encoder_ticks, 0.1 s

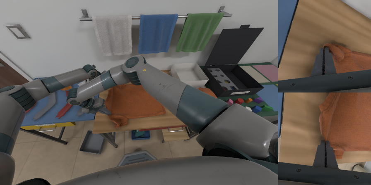R joints 82 -21 -114 72 89 -92 92, 472 150 50, 2 -41 -91, 3 -91 41, 3. L joints 70 33 -89 83 70 -52 -104, 743 137 50, 32 -30 -90, 32 -85 41, 3. Torso joints 753. Base. Camera 131 -10 691, 60 -10 -79, -17 -99 0
2977,1809,747,2865,3065,1006,3099,3,2848,2428,1034,2992,2846,1456,865,3,753,0,0,2048

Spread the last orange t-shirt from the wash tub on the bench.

2937,1799,764,2822,3032,988,3164,0,2834,2427,1039,2969,2854,1458,896,3,753,0,0,2048
